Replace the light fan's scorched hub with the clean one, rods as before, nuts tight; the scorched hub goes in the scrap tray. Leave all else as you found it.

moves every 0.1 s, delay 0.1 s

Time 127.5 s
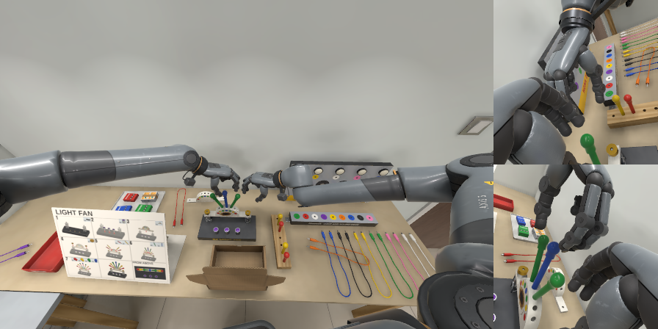C542 R503633358467594500425474561043t516517623i526577624m506577625r487541566e606557300 L476624354522597492414516451044t517483624i526423625m506423625r487459566e394549283

R481489503499506504500 L455509510501487489500
R484496502500504504500 L466512508501489491500
R489503501 L480516505500492494500
R494507500500501501500 L492515502500496496500
hold
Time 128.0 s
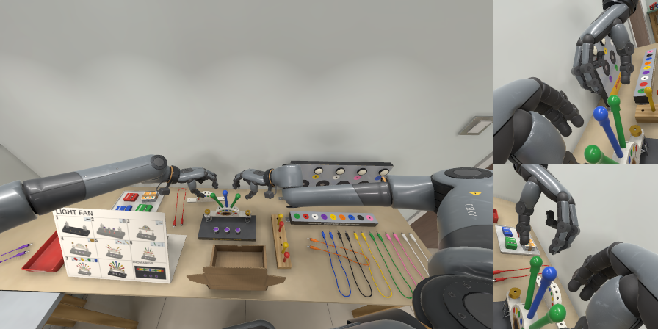C542 R496631358462593501431471566043t516517623i526577624m506577625r487541566e604565300 L461631358538593499427529438044t517483624i526423625m506423625r487459566e386559274

R500501500 L501502500
hold
hold
hold
hold
Le499508497
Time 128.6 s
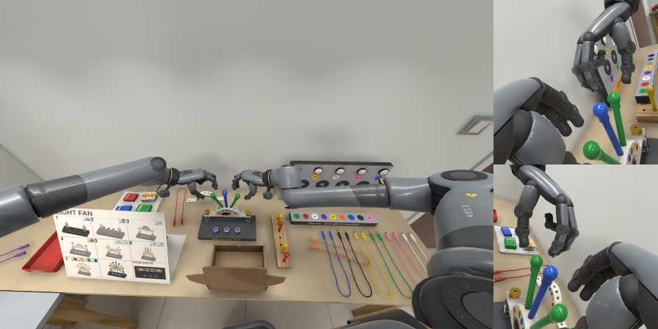C542 R495631358462593501431471566043t516517623i526577624m506577625r487541566e604566300 L461631358538593499427529438044t517483624i526423625m506423625r487459566e386559274

Le498516494
Le498521492
Le499525491
Le500526490
Lt500499500i500501500m500501500e501527489
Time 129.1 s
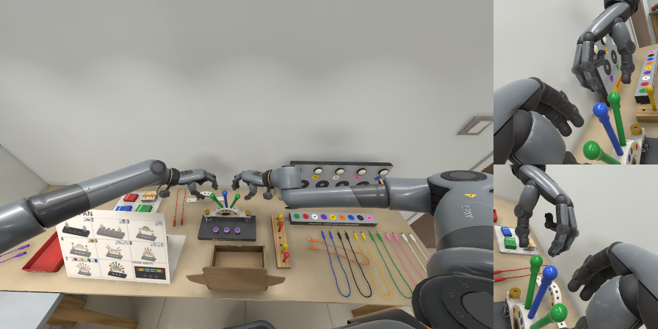C542 R495632358462593501431471566043t516517623i526577624m506577625r487541566e604566300 L461631358538593499427529438044t517483624i526423625m506423625r487459566e386571269

R497505499t500506500i499494500m500494500 L503505500t500494500i499507500m500506500e504526492
R492512498501500499500t500512500i499489500m500488500 L507513498t500488500i499513500m500512500e505520496
R490515498502499499500i499489500m500488500 L508516498501499501500t500488500i499513500m500512500e504512499
R493513499t500510500i499488500m500488500 L506513500t500489500i499512500m500512500e503507500
R497508500t500508500i500495500m500495500 L504508500t500492500m500505500e503503502
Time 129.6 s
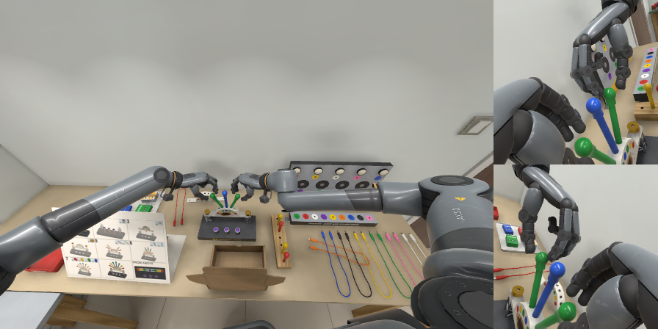C542 R492637358463593502430471565022t516528623i525566625m506566625r487541566e602572301 L463636357537593500427529438021t517472624i525435625m506435625r487459566e388580267

Rt500502500i500495500m500495500 Lt500502500i500503499
Rt501506498i500496499m500496498 Lt502485494i499510496m500507496r500500499
Rt503522491i499487495m500488494r500500497 Lt504470487i499517493m500514493r500500497
R499501501t505537482i498481492m500483490 Lt504468486i499517493m500514493
Rt505535483r500500497 Lt504472489i499516494m500512494r500500497
